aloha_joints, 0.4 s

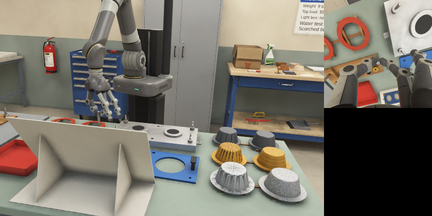R joints -1 16 10 124 -13 46 -89, 484 86 128, 1 4 -100, 4 100 4, 6, tips 0 -16 175, 30 96 176, 0 13 178, -30 96 176. Torso joints 780. Base. Camera 1376 878 549, -84 -43 -32, -47 88 4
[-0.025, 0.279, 0.167, 2.158, -0.221, 0.807, -1.552, 0.04, 0.000, -0.016, 0.175, 0.030, 0.096, 0.176, 0.000, 0.013, 0.178, -0.030, 0.096, 0.176, 0.780, 0.000, 0.000, 0.000]

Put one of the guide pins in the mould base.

[-0.173, 0.203, 0.234, 2.275, -0.207, 0.757, -1.322, 0.00, 0.000, -0.003, 0.170, 0.030, 0.096, 0.176, 0.000, -0.008, 0.168, -0.030, 0.096, 0.176, 0.780, 0.000, 0.000, 0.000]
